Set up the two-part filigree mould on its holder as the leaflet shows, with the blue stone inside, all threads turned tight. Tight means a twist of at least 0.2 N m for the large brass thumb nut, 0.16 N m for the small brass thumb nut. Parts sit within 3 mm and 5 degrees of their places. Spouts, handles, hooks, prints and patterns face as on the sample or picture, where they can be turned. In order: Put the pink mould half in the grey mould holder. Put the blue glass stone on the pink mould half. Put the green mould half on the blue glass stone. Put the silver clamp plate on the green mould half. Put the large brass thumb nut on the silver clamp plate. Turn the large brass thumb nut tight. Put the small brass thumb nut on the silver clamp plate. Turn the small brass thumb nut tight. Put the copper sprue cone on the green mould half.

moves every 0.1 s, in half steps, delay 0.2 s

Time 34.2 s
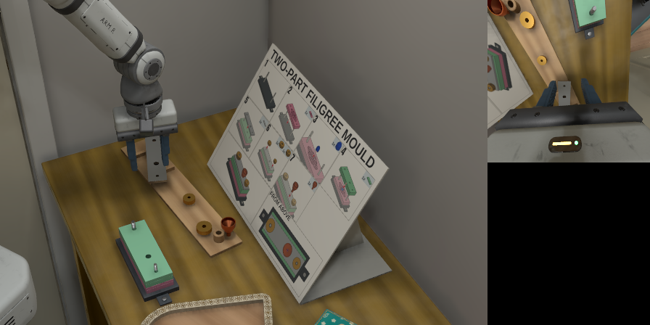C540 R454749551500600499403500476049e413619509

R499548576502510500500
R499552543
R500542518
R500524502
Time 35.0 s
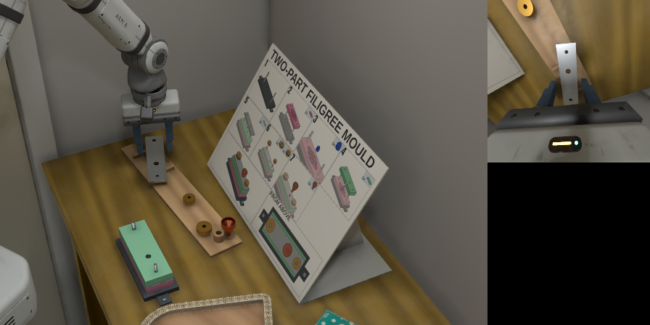C540 R453760573500600500401500486049e418630525

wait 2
R500514498
R498528498
R498534498
R500526500
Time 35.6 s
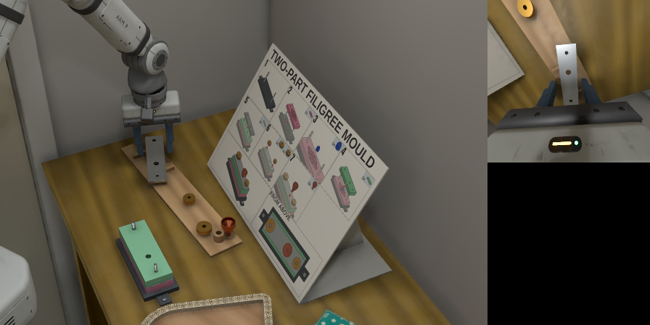C540 R453762572500600500401500486049e418630525

R500514500
hold
hold
hold
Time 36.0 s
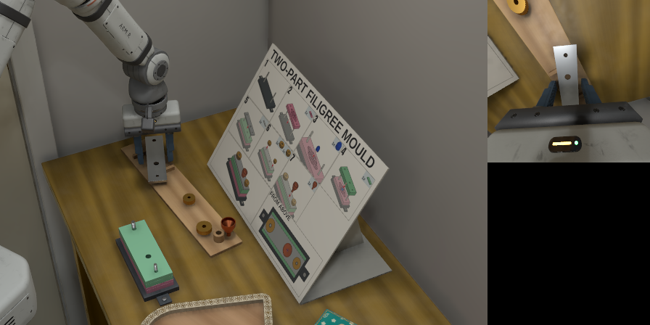C540 R453766572500600500401500486049e420633528

hold
R500500498500500502460
R500500498500500502460
R500500500500502500460
R500500500500500500460
hold
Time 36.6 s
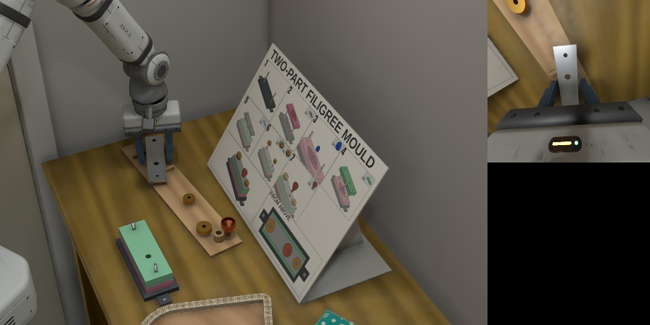C540 R453766572499600500401499486041e420633528

R500500500500500500500
hold
hold
hold
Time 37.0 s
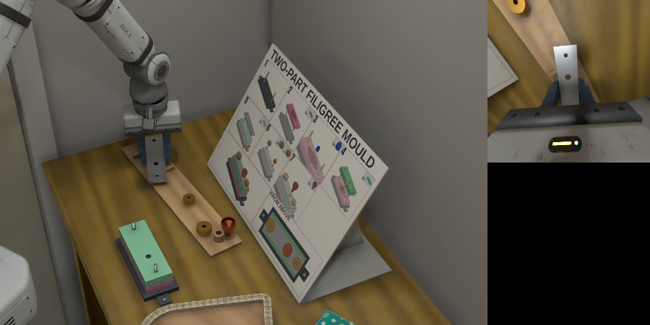C540 R453766572499600500401499486036e420633528

R500480500
R501458496
R502432481500496500500
R501422459500492500500
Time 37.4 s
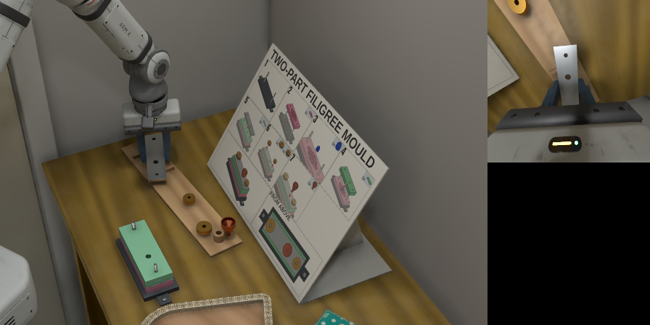C540 R453764573500600500401500486036e420633527

R500436426500490498500
R500460400500486498500
R500486383498484500500
R502494381498484500500
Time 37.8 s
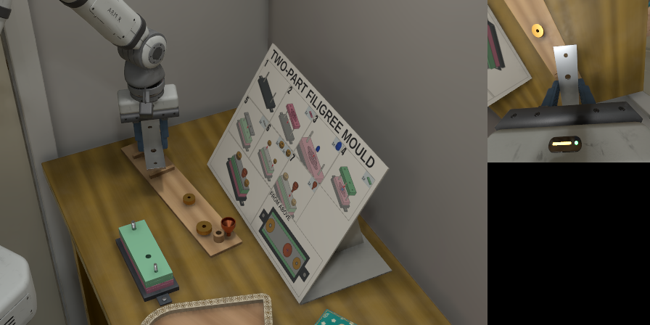C540 R453751562500600500402501481036e415624517

R502500381498486498500
R502500379500484498500
R502500379500484498500
R502498379498484498500
